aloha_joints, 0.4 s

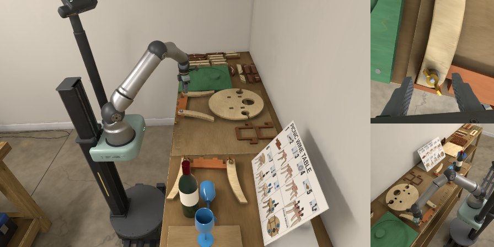R joints -34 47 32 86 -26 56 -127, 370 483 74, -4 1 -100, 34 -94 -2, 53. Torso joints 539. Base. Camera 501 -976 929, -8 78 -62, 100 4 -8
[-0.590, 0.821, 0.566, 1.504, -0.446, 0.970, -2.225, 0.48, 0.539, 0.000, 0.000, 0.000]

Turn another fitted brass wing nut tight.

[-0.554, 0.839, 0.629, 1.505, -0.510, 0.986, -2.473, 0.48, 0.539, 0.000, 0.000, 0.000]
